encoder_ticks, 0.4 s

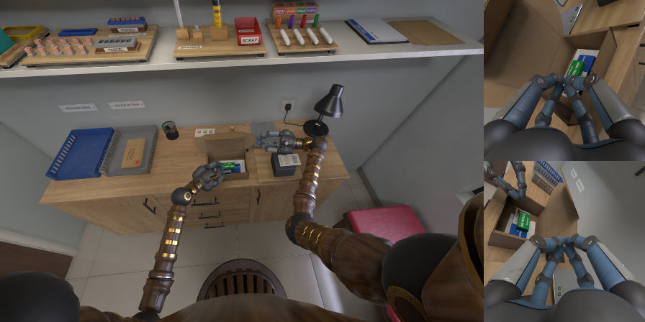R joints -13 20 42 80 64 -95 4, 741 -161 1013, 39 89 -23, 92 -40 -2, 6, tips 0 -13 179, 13 0 179, 0 13 179, -13 0 180. L joints -26 -13 16 108 39 -39 50, 648 67 926, 75 -50 -44, -56 -83 0, 8, tips 0 14 180, 12 0 179, 0 -14 180, -11 1 178. Torso joints 521. Base. Head -5 55. Camera 103 -7 1755, 57 -5 -82, -9 -100 0
1898,2271,2524,2954,2777,963,2096,6,0,-13,179,13,0,179,0,13,179,-13,0,180,1754,1897,2235,3276,2495,1609,2614,8,0,14,180,12,0,179,0,-14,180,-11,1,178,521,0,0,2048,1991,2674

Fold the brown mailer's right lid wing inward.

1997,2351,2505,2807,2744,859,1988,5,0,-12,179,12,0,179,0,12,179,-13,1,179,1748,1893,2240,3254,2532,1634,2578,5,0,13,179,13,0,179,0,-13,179,-53,0,189,520,0,0,2048,1991,2674
